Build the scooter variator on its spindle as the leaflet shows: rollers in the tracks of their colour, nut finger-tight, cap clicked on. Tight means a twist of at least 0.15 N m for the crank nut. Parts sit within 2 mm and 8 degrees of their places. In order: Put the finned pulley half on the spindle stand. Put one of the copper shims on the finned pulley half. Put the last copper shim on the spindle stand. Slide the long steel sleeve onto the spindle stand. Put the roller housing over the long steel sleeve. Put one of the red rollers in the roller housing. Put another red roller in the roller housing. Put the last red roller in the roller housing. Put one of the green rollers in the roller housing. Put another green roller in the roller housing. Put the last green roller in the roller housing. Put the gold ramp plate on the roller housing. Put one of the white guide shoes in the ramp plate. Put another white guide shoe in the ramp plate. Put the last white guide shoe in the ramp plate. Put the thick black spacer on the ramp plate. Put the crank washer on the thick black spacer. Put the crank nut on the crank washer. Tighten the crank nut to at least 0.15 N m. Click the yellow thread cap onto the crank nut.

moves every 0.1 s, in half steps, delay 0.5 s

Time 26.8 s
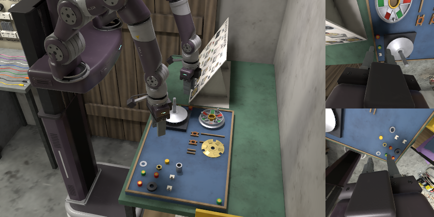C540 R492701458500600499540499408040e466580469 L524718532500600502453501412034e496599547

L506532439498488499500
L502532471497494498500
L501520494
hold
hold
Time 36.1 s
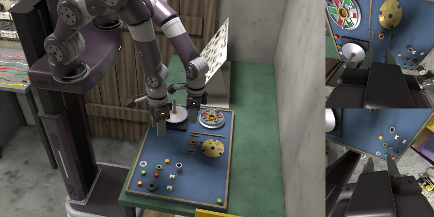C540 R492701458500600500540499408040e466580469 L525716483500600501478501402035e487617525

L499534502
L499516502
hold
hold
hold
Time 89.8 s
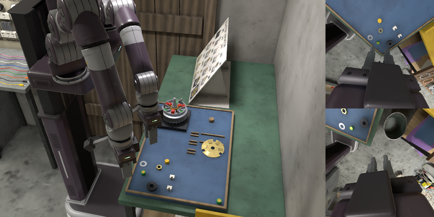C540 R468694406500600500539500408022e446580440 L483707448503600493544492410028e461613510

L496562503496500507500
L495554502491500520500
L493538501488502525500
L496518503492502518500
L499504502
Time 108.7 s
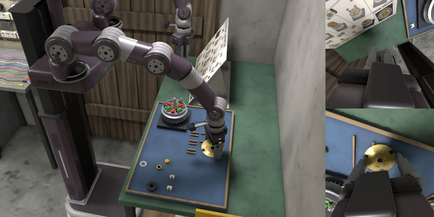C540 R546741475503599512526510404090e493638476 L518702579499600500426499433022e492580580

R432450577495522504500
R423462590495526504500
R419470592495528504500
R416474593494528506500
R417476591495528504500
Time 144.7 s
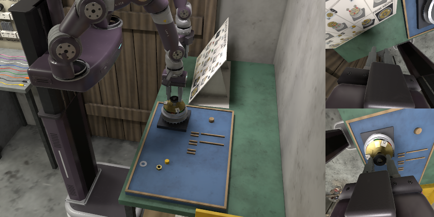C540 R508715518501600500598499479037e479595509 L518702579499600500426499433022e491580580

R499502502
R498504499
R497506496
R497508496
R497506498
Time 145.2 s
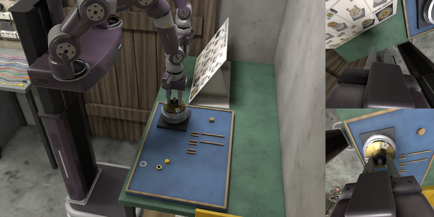C540 R508718518500600500598500478037e480597510 L518702579499600500426499433022e491580580

hold
hold
hold
R498500499500500500510
R499500497500500500504
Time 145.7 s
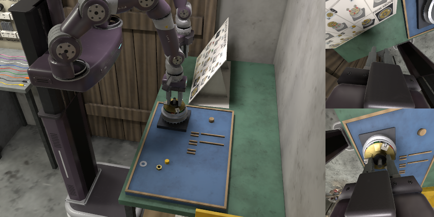C540 R508720518500600500598500478037e481599510 L518702579499600500426499433022e491580580

hold
hold
R498486499
R498468499
R490462485500510500500
R479470463500530500500
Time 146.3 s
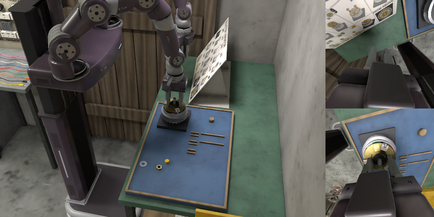C540 R508720518500600500598500478041e481599510 L518702579499600500426499433022e491580580

R469488441500548500497
R461508423500560500500
R456524414500566500500
R455528413500568500500
R454528415499568502500
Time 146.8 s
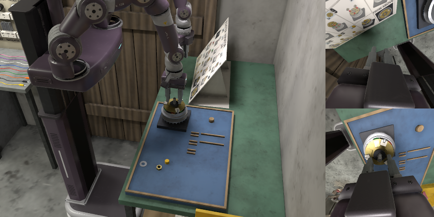C540 R506714515501600500595499469041e478593507 L518702579499600500426499433022e491580580

R454526415500568500500
R454528415500568500500
R455528413498568499500
R455528413498568499500
R452528414500568500500
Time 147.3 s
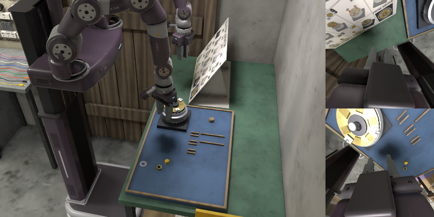C540 R496718495501600500565500424038e479593495 L518702579499600500426499433022e491580580

R452530418500566500500
R456528423500564500500
R465528439498552499500
R479532463498530499500
R492526486498512499500
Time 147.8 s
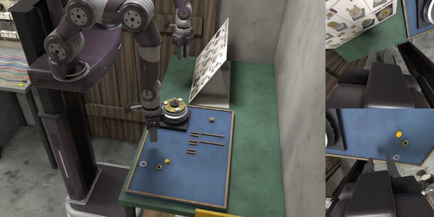C540 R485726471500600500507500400038e478599475 L518702579499600500426499433022e491580580

R499512497
hold
hold
R497498501
hold
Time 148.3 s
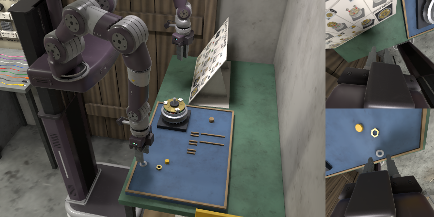C540 R476734455500600500464500407038e473607457 L518702579499600500426500433022e491580580

R497502501
R499516502
R499530502
R499532502
R497526501500500500500
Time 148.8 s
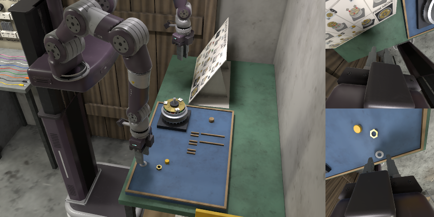C540 R476735455501600499463500407038e473609457 L518702579499600500426499433022e491580580

R497522501
R499518502
hold
R497502501500500500485
hold
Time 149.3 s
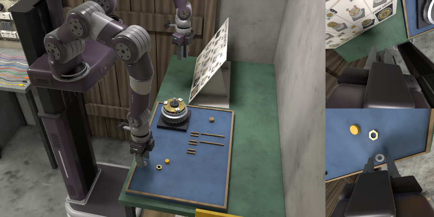C540 R476741456501600499463500407038e474614456 L518702579499600500426499433022e491580580

hold
hold
R497498501
R499480502500500500491
R501454503
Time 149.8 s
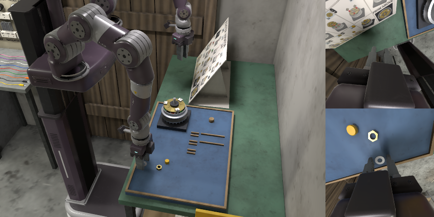C540 R476744456500600500463500407028e475618456 L518702579499600500426499433022e491580580

R505432516
R515422536
R529428562
R543442588
R551452602e531456595 Le498500499
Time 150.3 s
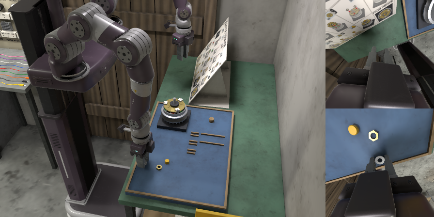C540 R476741456500600500463500407028e475616456 L518702579499600500426499433022e491580580

R554458608
R556460609
R557458607
R557456607
R553458610
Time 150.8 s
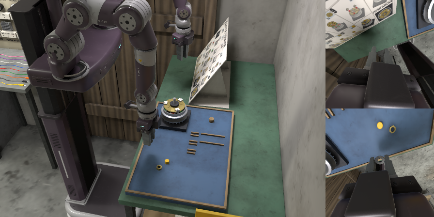C540 R484724471501600499463500407028e476599471 L518702579499600500426500433022e491580580

R551462606
R547468597
R532488566
R516506537
R506508515
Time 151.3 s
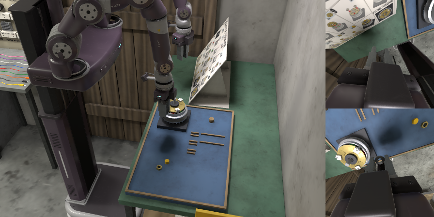C540 R498713500500600499463499407028e479590496 L518702579499600500426500433022e491580580

R501502503
hold
hold
R497506498500502500500 Le491504500
R497514498
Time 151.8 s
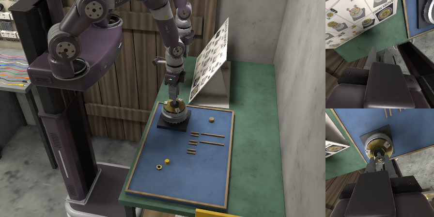C540 R507710519500600500463500407028e478590509 L518702579499600500426499433022e491580580

R497522498
R498528499
R497530498
R498524499
R498514499
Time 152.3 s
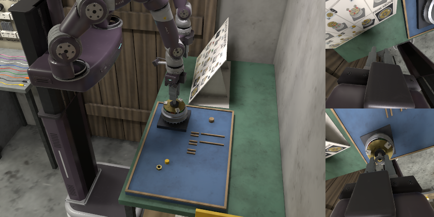C540 R507712519500600500462500407028e478591509 L518702579499600500426499433022e490580580

hold
hold
R497498498500500500510
R497498498500500500509
hold
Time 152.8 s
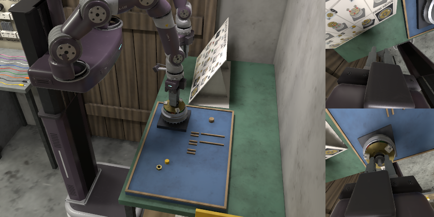C540 R508719518500600500462500407028e481598510 L518702579499600500426499433022e490581580

hold
R498494499
R498478499
R497456496501498498500
R493440480501484498500
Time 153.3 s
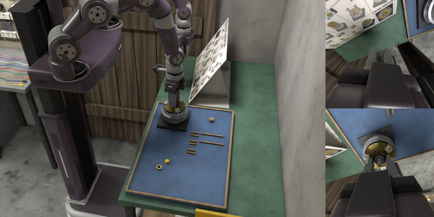C540 R507719518500600500462500407037e481598510 L518702579499600500426499433022e490581580

R488436459500468500492
R482456433499450502500
R478480412499436502500
R477494405499428502500
R476498404499426502500
R476500404498426499500
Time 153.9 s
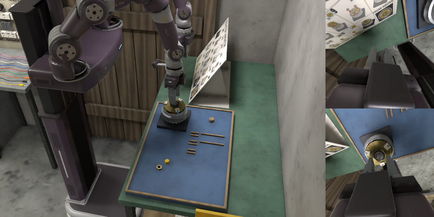C540 R507710517501600501467501406037e477591508 L518702579499600500426499433022e490581580

R476500404498428499500
R473500405497428501500
R473500405497426501500
R476500404497426501500
R477502405497428501500
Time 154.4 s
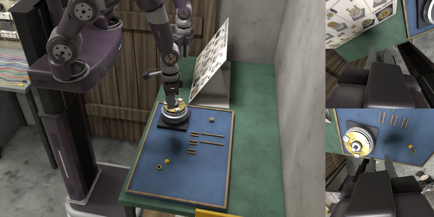C540 R502704495500600501524501403029e474584493 L518702579499600500426499433022e490581580

R479514410498432499500
R479528419498438499500
R483544440497454501500
R489554462497470501500
R493562480497484501500
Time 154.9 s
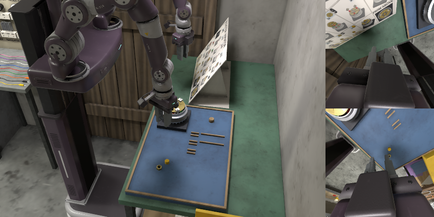C540 R495705467500600501584500445029e470583472 L518702579499600500426499433022e490581580

R496566491
R497568498498498499500
R498566499
R498556499
R497544501
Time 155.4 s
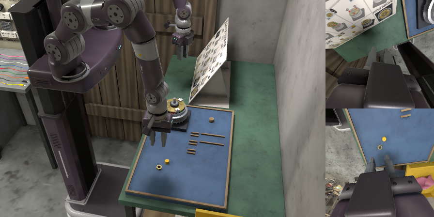C540 R492713451500600501599500484029e472591461 L518702579499600500426500433022e490581580

R497526501
hold
hold
hold
R499498502
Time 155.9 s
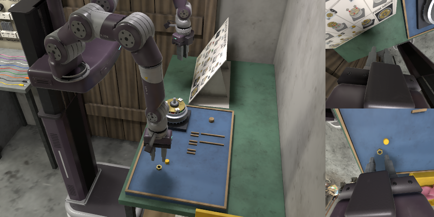C540 R492731450500600500599500487029e477606457 L518702579499600500426500433022e490581580

hold
R501498503
hold
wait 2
R497516501
R497532501
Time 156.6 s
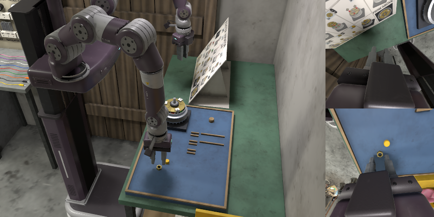C540 R491734450500600499599500487029e478609457 L518702579499600500426500433022e490581580

R497532501
R499526502501498498500
R499520502
R497516501
R498508499
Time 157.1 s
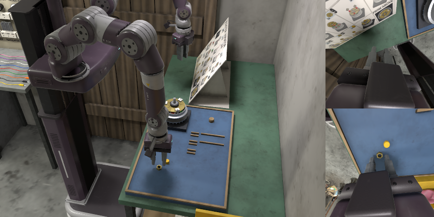C540 R492737450500600499599500487029e479611457 L518702579499600500426500433022e490581580

R498502499500500500481
hold
R499498502
hold
R499496502
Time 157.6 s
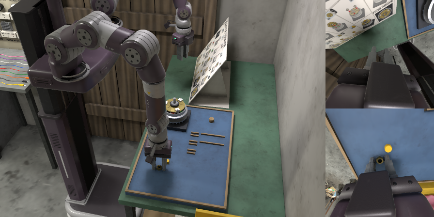C540 R492743450500600500599500488029e480618456 L518702579499600500426500433022e490581580

R499478502
R501460510500494500500
R507452545500474500500
R515450579500452500500
R521450599500440500500
